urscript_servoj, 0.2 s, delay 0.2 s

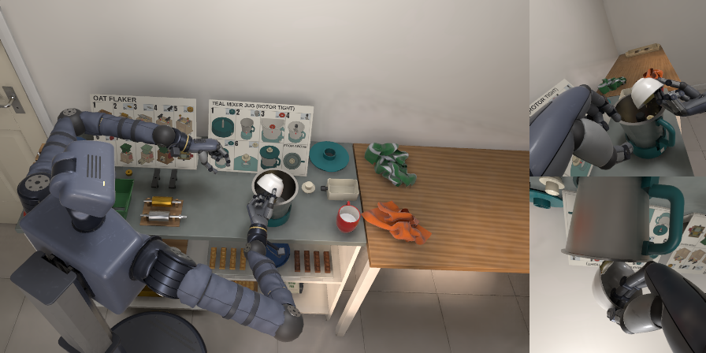R joints 31 66 -68 114 -78 -38 -12, 562 -253 240, 79 -1 61, 47 66 -59, 0, tips 15 40 124, 23 53 124, 8 54 124, -10 43 56, -22 42 51. L joints 82 36 -87 108 -121 30 -127, 534 -58 273, 3 -53 -85, -74 56 -37, 20, tips 15 -22 124, 15 -72 125, 6 -43 74, -10 -40 66, -21 -39 60. Torso joints 792. Base. Camera -274 -640 1460, 56 28 -78, 50 -86 5
servoj([0.5433, 1.1485, -1.1840, 1.9960, -1.3598, -0.6677, -0.2060]) # right
rq_move(255) # right
set_thumb([0.015, 0.040, 0.124]) # right
set_index([0.023, 0.053, 0.124]) # right
set_middle([0.008, 0.054, 0.124]) # right
set_ring([-0.010, 0.043, 0.056]) # right
set_little([-0.022, 0.042, 0.051]) # right
servoj([1.4333, 0.6255, -1.5230, 1.8834, -2.1116, 0.5208, -2.2250]) # left
rq_move(201) # left
set_thumb([0.015, -0.022, 0.124]) # left
set_index([0.015, -0.072, 0.125]) # left
set_middle([0.006, -0.043, 0.074]) # left
set_ring([-0.010, -0.040, 0.066]) # left
set_little([-0.021, -0.039, 0.060]) # left
set_torso([0.792])
set_base([0.000, 0.000, 0.0000])

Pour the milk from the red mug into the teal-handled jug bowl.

servoj([0.5433, 1.1485, -1.1836, 1.9961, -1.3614, -0.6689, -0.2043]) # right
set_thumb([0.017, 0.063, 0.114]) # right
set_index([0.022, 0.046, 0.122]) # right
set_middle([0.005, 0.042, 0.118]) # right
set_middle([0.006, -0.044, 0.074]) # left
set_little([-0.022, -0.039, 0.060]) # left
set_base([0.000, 0.000, -0.0001])
